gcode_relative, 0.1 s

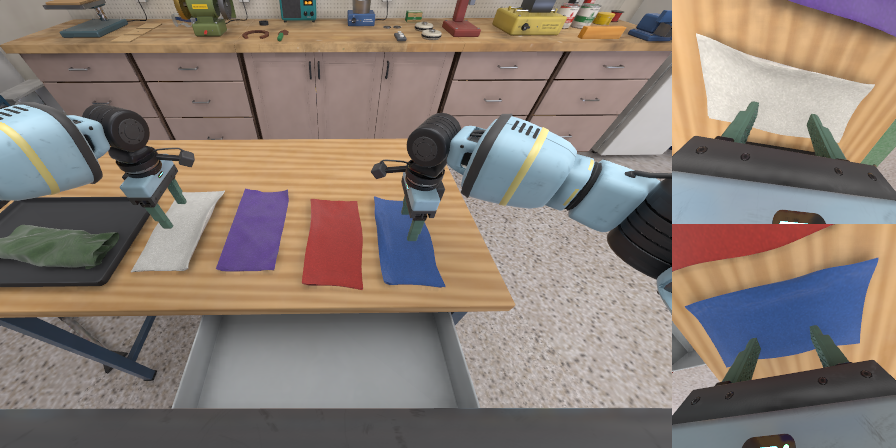R 564 -169 912, -1 -1 -100, 100 -1 -1, 70. L 595 381 919, 0 0 -100, -100 1 0, 69. Base. Head 0 49. Camera 170 0 1355, 66 0 -75, 0 -100 0

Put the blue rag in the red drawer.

T1 G91 G1 X-0.5 Y0.6 Z-7.0
